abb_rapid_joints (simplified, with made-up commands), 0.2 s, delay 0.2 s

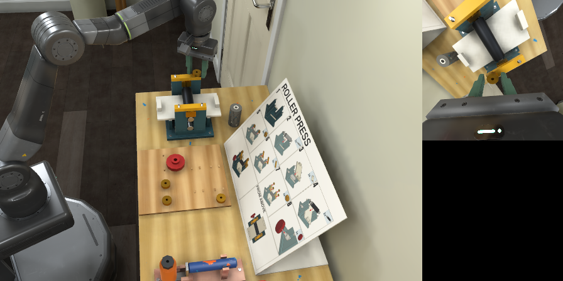R joints -2 42 38 0 100 142, 677 -46 149, 0 0 -100, -63 77 0, 37. Torso joints 227. Base. Camera 198 -833 937, 37 52 -77, 85 -52 5
MoveAbsJ [-1.7,42.1,37.9,0.2,100.1,142.4], v10, fine, tool0;
g_MoveTo 36.7;
Set_torso [227.3];
Set_base [0.0,0.0,0.0];

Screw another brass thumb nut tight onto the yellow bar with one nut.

MoveAbsJ [1.8,37.0,43.0,0.1,100.2,118.2], v300, fine, tool0;
